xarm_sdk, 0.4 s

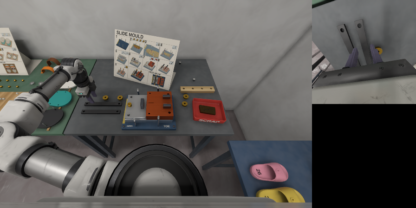R 688 362 44, 0 1 -100, 100 0 0, 37. Base. Head 0 54. Camera 243 0 609, 58 0 -81, 0 -100 0
arm.set_servo_cartesian([688.1, 362.2, 44.3, -180.0, -0.6, 89.7])
arm.set_gripper_position(284)
base.move(0.0, 0.0, 0.0)
head.move(0.1, 54.4)

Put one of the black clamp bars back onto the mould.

arm.set_servo_cartesian([688.2, 362.2, 38.1, -180.1, -0.7, 89.8])
head.move(-0.1, 54.3)
